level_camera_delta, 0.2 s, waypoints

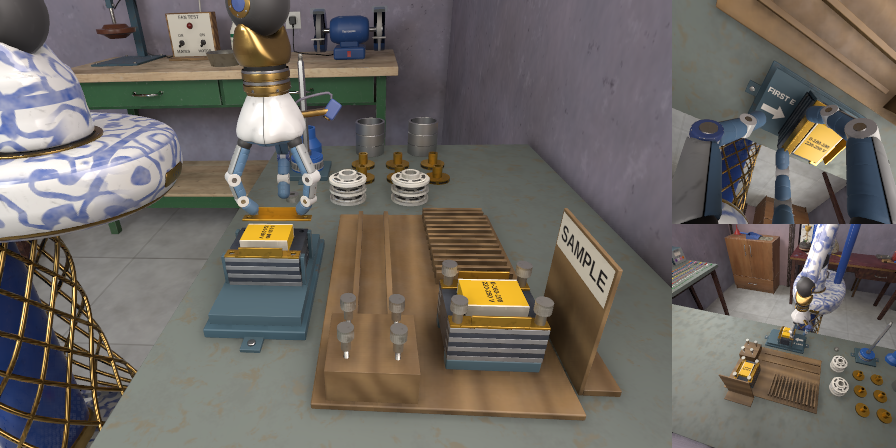R -90 257 566, 0 100 -1, -8 -1 -100, 56, tips 0 -32 145, 34 17 147, -34 17 146. Base. Camera 355, -2 47 88, 100 3 0

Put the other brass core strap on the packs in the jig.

R494504502500500501486t500500500i493499499m507499499
